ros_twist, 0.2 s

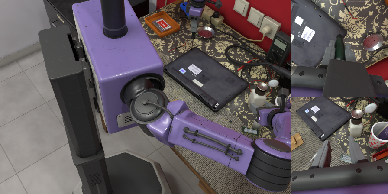R 511 -169 177, 20 79 -58, 97 -24 0, 42. L 496 337 158, 0 -1 -100, 65 76 -1, 23. Base. Camera -107 -685 1096, 21 59 -78, 94 -34 -1

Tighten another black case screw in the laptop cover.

right_twist: {linear: {x: 0.000, y: 0.000, z: 0.000}, angular: {x: 0.00, y: 0.00, z: 0.00}}
right_gripper: {position: 0.042}
left_twist: {linear: {x: -0.002, y: -0.001, z: 0.000}, angular: {x: -0.01, y: -0.01, z: -2.24}}
left_gripper: {position: 0.000}
cmd_vel: {linear: {x: 0.000, y: 0.000}, angular: {z: 0.00}}
